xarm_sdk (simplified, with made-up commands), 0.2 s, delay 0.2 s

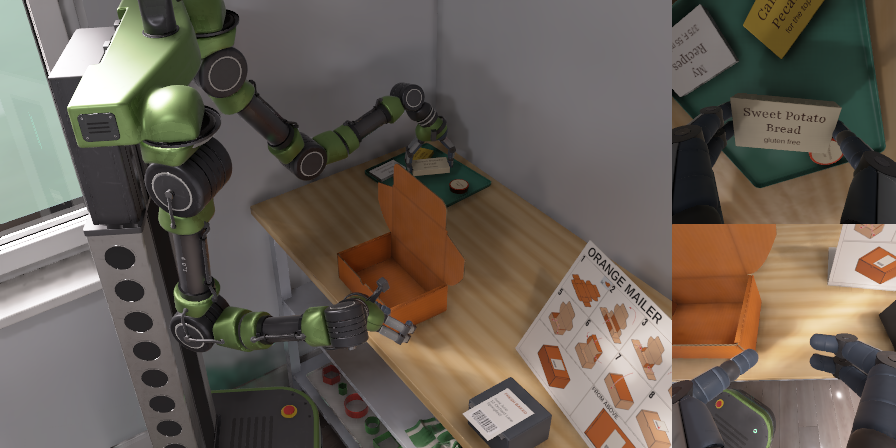R 455 -187 119, 66 40 -64, 53 -85 2, 51, tips 0 -35 131, 12 33 132, -12 33 132. L 608 509 55, -2 0 -100, 100 5 -2, 100, tips 0 59 145, 12 -58 147, -12 -58 147. Base. Camera 355 -1387 1296, -1 80 -60, 100 -3 -6
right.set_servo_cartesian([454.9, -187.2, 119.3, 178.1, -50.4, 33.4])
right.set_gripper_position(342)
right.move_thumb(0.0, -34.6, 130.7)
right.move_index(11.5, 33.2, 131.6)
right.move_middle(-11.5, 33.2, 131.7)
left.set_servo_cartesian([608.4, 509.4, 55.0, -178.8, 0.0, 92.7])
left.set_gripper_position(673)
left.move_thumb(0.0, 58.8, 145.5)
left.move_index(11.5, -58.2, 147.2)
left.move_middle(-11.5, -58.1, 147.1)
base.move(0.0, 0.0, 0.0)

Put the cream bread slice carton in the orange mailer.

right.set_servo_cartesian([454.6, -187.5, 119.2, 178.1, -50.5, 33.3])
right.move_thumb(0.0, -34.5, 130.7)
right.move_index(11.5, 33.3, 131.7)
right.move_middle(-11.5, 33.9, 131.3)
left.set_servo_cartesian([547.0, 463.3, 103.0, -178.4, -0.2, 83.5])
left.set_gripper_position(572)
left.move_thumb(0.0, 44.4, 146.8)
left.move_index(11.5, -47.3, 148.2)
left.move_middle(-11.5, -47.2, 148.1)
base.move(0.1, -0.1, 0.0)
